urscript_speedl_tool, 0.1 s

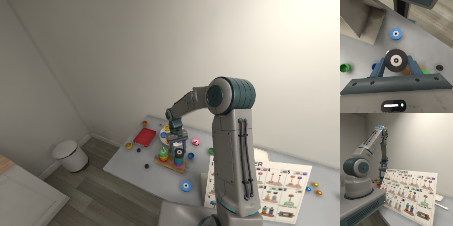R 52 627 397, 14 88 -44, -95 0 -30, 56. Base. Camera 780, 0 65 76, 100 0 0

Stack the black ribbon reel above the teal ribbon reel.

speedl(in_tool([-0.003, 0.000, 0.007, 0.00, 0.00, 0.00]), a=5)
rq_move(149)
set_base([0.000, 0.000, 0.00])
